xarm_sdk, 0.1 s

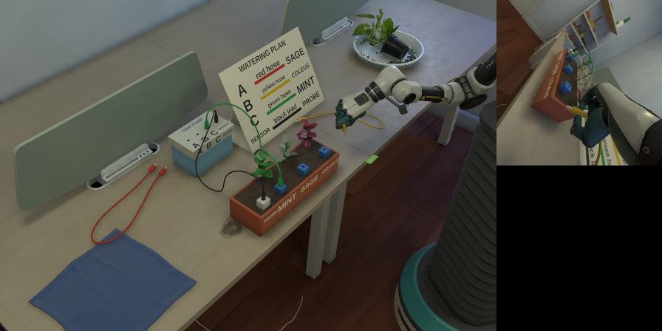R 499 -326 140, 40 -22 -89, 87 38 30, 3, tips 19 34 106, 19 58 108, 7 45 62, -10 43 56, -22 41 51. Base. Camera 1204 969 1296, -21 -71 -68, -96 29 0
arm.set_servo_cartesian([499.2, -325.5, 140.0, 161.5, 20.4, 107.0])
arm.set_gripper_position(27)
arm.move_thumb(18.9, 33.5, 106.0)
arm.move_index(18.7, 58.0, 108.1)
arm.move_middle(6.6, 45.0, 62.4)
arm.move_ring(-10.3, 43.0, 55.8)
arm.move_little(-22.0, 41.3, 50.7)
base.move(0.0, 0.0, 0.0)

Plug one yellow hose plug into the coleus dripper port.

arm.set_servo_cartesian([506.8, -312.1, 147.6, 160.9, 29.1, 117.8])
arm.set_gripper_position(0)
arm.move_thumb(18.9, 40.5, 103.0)
arm.move_index(20.7, 49.0, 103.1)
arm.move_middle(6.6, 45.0, 62.3)
arm.move_ring(-10.6, 42.7, 55.5)
arm.move_little(-21.5, 41.3, 50.6)
